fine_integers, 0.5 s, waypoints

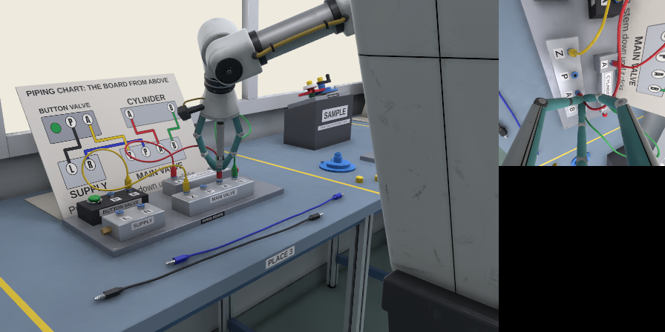R 698 -330 891, 33 -23 -92, 75 -53 40, 1, tips 0 -3 198, 7 5 200, -8 5 199. Base. Camera -71 268 1187, 71 -64 -29, -67 -75 1
69849,-32994,89086,24583,12727,2682,121,0,-301,19783,693,468,19993,-842,470,19937,0,0,0

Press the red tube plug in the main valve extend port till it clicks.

69705,-33054,87496,24615,12737,2630,265,0,517,19484,-973,-528,19228,714,-429,19268,-14,-9,0
